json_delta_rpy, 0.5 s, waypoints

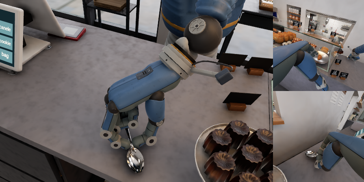R 749 -731 985, 30 -17 -94, -26 -96 9, 0, tips 30 60 175, 33 87 178, 11 72 101, -19 69 91. L 609 67 1221, -5 -73 -68, -98 16 -9, 154, tips 26 17 196, 37 -167 199, 7 -168 200, -22 -169 194. Camera 1019 -846 1462, -65 30 -70, 37 93 5

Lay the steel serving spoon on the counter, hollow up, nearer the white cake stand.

{"right": {"position": {"x": 3.1, "y": 0.1, "z": -11.5}, "rotation": {"roll": 0.2, "pitch": -1.1, "yaw": 0.3}, "thumb": {"thumb_x": 0.0, "thumb_y": 2.0, "thumb_z": -1.0}, "index": {"index_x": 0.0, "index_y": -2.0, "index_z": -1.0}, "middle": {"middle_x": 0.0, "middle_y": 0.0, "middle_z": 1.0}, "ring": {"ring_x": 0.0, "ring_y": 0.0, "ring_z": 1.0}}, "left": {"position": {"x": -0.7, "y": -0.3, "z": -0.1}, "rotation": {"roll": 0.0, "pitch": 0.0, "yaw": -0.1}}}
